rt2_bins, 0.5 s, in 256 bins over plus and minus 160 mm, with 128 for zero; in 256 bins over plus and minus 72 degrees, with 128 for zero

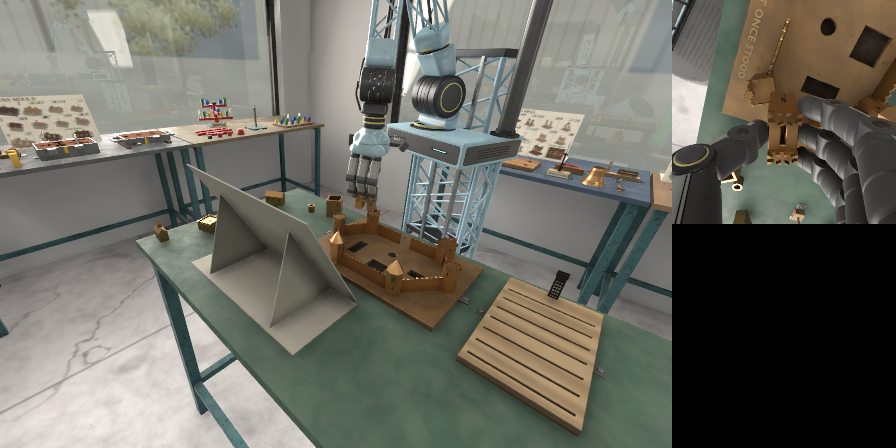R 440 135 162, 3 1 -100, 82 57 3, 24, tips 0 -26 176, 30 22 178, 0 22 178, -30 21 178. Base. Camera 948 794 483, -46 -75 -47, -86 51 3

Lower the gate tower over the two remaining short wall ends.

0 84 203 143 129 128 101 240 128 128 128 128 128 128 128 128 128 128 128 128 128 128 128
